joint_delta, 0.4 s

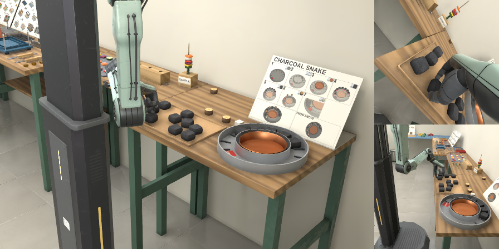R joints -67 -7 110 -40 -91 40, 344 277 39, 9 -33 -94, 97 26 0, 25, tips 20 25 149, 20 86 150, 8 53 86, -13 48 76. Torso joints 765. Base. Camera -647 -1196 836, 57 70 -43, 78 -63 3

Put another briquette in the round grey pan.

R580499575520490393485t501516496i502484497m500500493r500501495 B500500500
